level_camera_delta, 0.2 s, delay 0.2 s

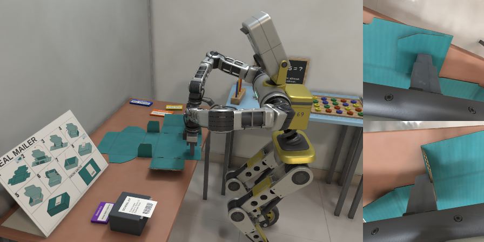R 72 740 1370, 1 100 1, -9 1 -100, 0. L 52 786 1163, 0 100 0, -9 0 -100, 0. Base. Camera 1565, 0 47 88, 100 0 0

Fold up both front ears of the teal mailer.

R496539463499500500501 L500505500500500500500 B500500500
